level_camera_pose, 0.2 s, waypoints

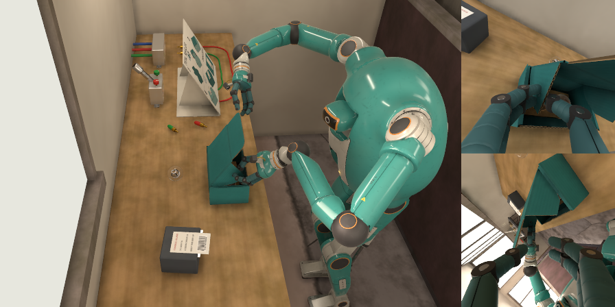R 60 904 1265, 0 48 -88, 58 72 39, 32, tips 0 -25 145, 12 24 146, -12 24 147. L 48 998 1021, -76 62 20, -10 -41 91, 0, tips 0 9 145, 12 -3 145, -12 -8 147. Base. Camera 1129, 2 66 75, 100 -2 0
R515726566500548412558572539032t500500500i500500500m500500500 L512749505424562520490459591000t500500500i500500500m500500500 B500500500

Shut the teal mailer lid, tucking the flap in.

R513724565505538408567567532033 L512750505425563520489459591000t500470481i500509497m500529482
